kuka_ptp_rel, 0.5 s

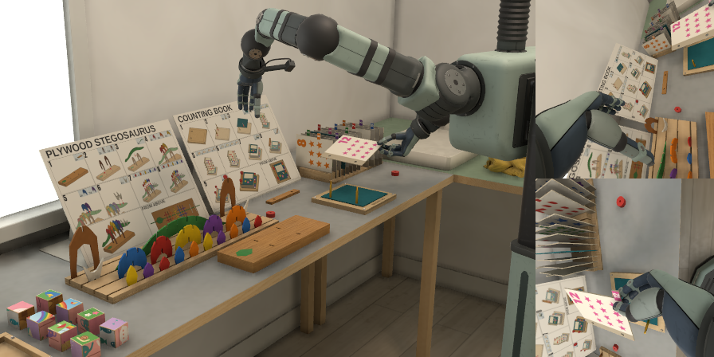R joints 52 51 114 116 40 39 69, 539 -103 159, 72 68 -11, 12 -29 -95, 0, tips 12 33 103, 20 43 105, 4 43 105, -8 36 47. L joints 148 61 36 92 50 -22 -79, 530 372 325, -1 0 -100, -91 41 1, 81, tips 13 10 103, 18 -89 104, 3 -89 105, -11 -90 102. Torso joints 748. Base. Camera -914 1408 694, 76 -57 -30, -60 -80 0

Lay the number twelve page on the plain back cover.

R: PTP_REL {A1 -12.59, A2 1.06, A3 -3.65, A4 -0.51, A5 -24.18, A6 -7.19, A7 -11.59}
L: PTP_REL {A1 0.01, A2 -0.22, A3 0.05, A4 -0.28, A5 0.08, A6 -0.25, A7 0.01}
SET_torso({t1 -1.7})
